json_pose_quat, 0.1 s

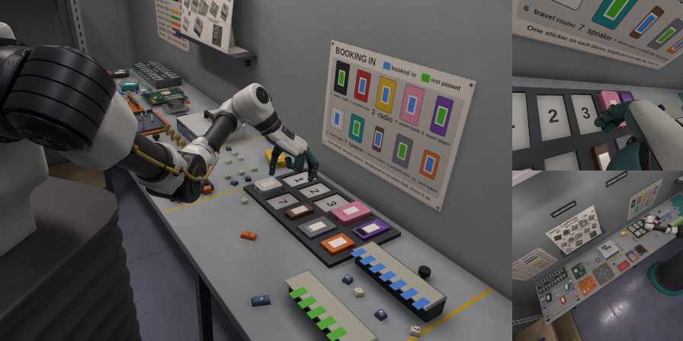R 582 -332 93, 0 0 -100, 14 -99 0, 87, tips 15 -4 124, 24 97 125, 6 98 125, -10 40 66, -21 39 60. Base. Camera -349 -549 634, 83 28 -49, 33 -95 1
{"arm": {"position": [0.582, -0.332, 0.093], "rotation": [0.001, -0.998, -0.068, 0.001], "gripper": 0.087, "thumb": [0.015, -0.004, 0.124], "index": [0.024, 0.097, 0.125], "middle": [0.006, 0.098, 0.125], "ring": [-0.010, 0.040, 0.066], "little": [-0.021, 0.039, 0.060]}, "base": [0.000, 0.000, 0.000]}

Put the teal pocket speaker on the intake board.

{"arm": {"middle": [0.006, 0.099, 0.125]}, "base": [0.005, 0.004, 0.003]}
